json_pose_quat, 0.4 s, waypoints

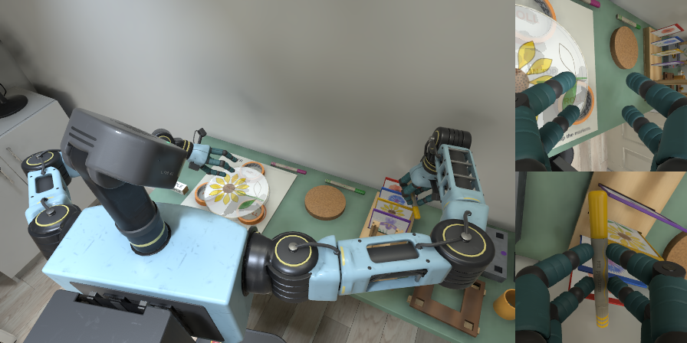R 454 -526 161, 6 11 -99, -11 99 11, 9, tips 19 -14 130, 19 12 131, -19 13 131, -19 -13 131. L 490 37 180, 20 -75 -63, -26 -66 71, 45, tips 18 30 131, 19 -31 131, -19 -29 131, -19 29 131. Base. Camera -179 -281 923, 65 21 -73, 20 -97 -10
{"right": {"position": [0.454, -0.526, 0.161], "rotation": [0.031, -0.052, 0.997, 0.055], "gripper": 0.009, "thumb": [0.019, -0.014, 0.130], "index": [0.019, 0.012, 0.131], "middle": [-0.019, 0.013, 0.131], "ring": [-0.019, -0.013, 0.131]}, "left": {"position": [0.490, 0.037, 0.180], "rotation": [0.405, 0.899, -0.077, 0.147], "gripper": 0.045, "thumb": [0.018, 0.030, 0.131], "index": [0.019, -0.031, 0.131], "middle": [-0.019, -0.029, 0.131], "ring": [-0.019, 0.029, 0.131]}, "base": [0.000, 0.000, 0.000]}

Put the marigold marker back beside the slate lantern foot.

{"right": {"position": [0.436, -0.602, 0.124], "rotation": [0.001, 0.178, 0.984, 0.003], "gripper": 0.000, "thumb": [0.019, -0.005, 0.127], "index": [0.019, -0.003, 0.124], "middle": [-0.019, -0.003, 0.124], "ring": [-0.019, 0.003, 0.124]}, "left": {"rotation": [0.406, 0.899, -0.077, 0.146], "index": [0.019, -0.030, 0.131], "ring": [-0.019, 0.029, 0.130]}}
